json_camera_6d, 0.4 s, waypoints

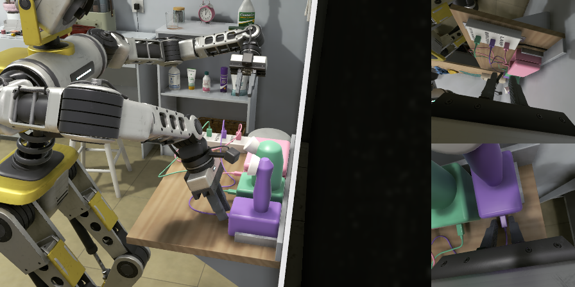R 17 152 979, 39 85 34, -20 44 -88, 24. L 86 -157 1315, -18 91 -38, 98 11 -19, 27. Base. Camera 1438, 2 -89 -45
{"right": {"position": [0.017, 0.152, 0.979], "rotation": [0.898, -0.279, -0.341, -0.196, 0.440, -0.876], "gripper": 0.024}, "left": {"position": [0.086, -0.157, 1.315], "rotation": [0.134, 0.409, 0.903, 0.975, 0.108, -0.194], "gripper": 0.027}, "base": [0.000, 0.000, 0.000]}

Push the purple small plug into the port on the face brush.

{"right": {"position": [-0.003, 0.111, 0.962], "rotation": [0.898, -0.279, -0.341, -0.196, 0.440, -0.876], "gripper": 0.024}, "left": {"position": [0.086, -0.157, 1.315], "rotation": [0.134, 0.409, 0.903, 0.975, 0.108, -0.193], "gripper": 0.027}, "base": [0.000, 0.000, 0.000]}
